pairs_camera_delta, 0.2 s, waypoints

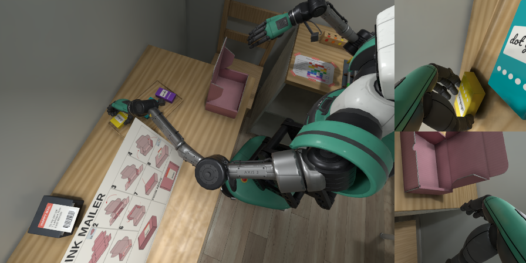R 291 -403 818, -24 -3 97, -90 38 -21, 96, tips 15 -13 123, 21 105 124, 4 107 125, -13 107 121, -28 104 103. L -337 -62 815, -51 57 64, 63 76 -18, 48, tips 16 -18 124, 21 -85 126, 4 -78 126, -13 -74 122, -28 -76 109. Base. Camera 1570, 2 -37 -93

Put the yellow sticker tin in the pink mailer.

R: position x=+0 y=+0 z=+0 thumb thumb_x=+1 thumb_y=+0 thumb_z=+0 index index_x=+0 index_y=-1 index_z=+0 middle middle_x=+0 middle_y=+0 middle_z=+0 ring ring_x=+0 ring_y=+0 ring_z=+0 little little_x=+0 little_y=+1 little_z=+0 | L: position x=+10 y=+4 z=-2 grip=-15 thumb thumb_x=+0 thumb_y=-15 thumb_z=-3 index index_x=+0 index_y=+5 index_z=+0 middle middle_x=+0 middle_y=+12 middle_z=-3 ring ring_x=+0 ring_y=+0 ring_z=+0 little little_x=+0 little_y=+0 little_z=+0 | base forward=+0 left=+0 turn_left=+0.0
